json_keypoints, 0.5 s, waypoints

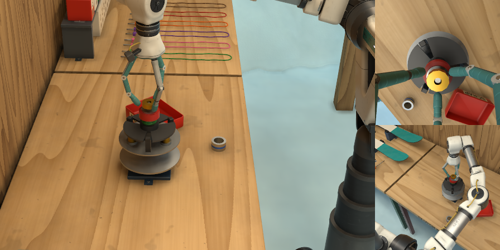R 644 -15 218, 0 0 -100, 40 -92 0, 46, tips 0 -30 200, 25 14 199, -25 15 199. Camera 689 1416 1082, -9 -83 -55, -100 9 2
{"arm": {"points": [644.0, -15.4, 338.3, 630.6, 15.1, 218.4, 657.0, -45.0, 218.1], "thumb": [0.0, -29.5, 199.6], "index": [25.0, 14.2, 199.1], "middle": [-25.2, 15.1, 199.5]}}

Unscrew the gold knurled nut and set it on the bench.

{"arm": {"points": [643.6, -15.7, 338.3, 667.4, 7.4, 218.4, 620.2, -37.4, 218.1], "thumb": [0.0, -29.5, 199.7], "index": [25.0, 14.3, 199.1], "middle": [-25.9, 14.6, 198.8]}}
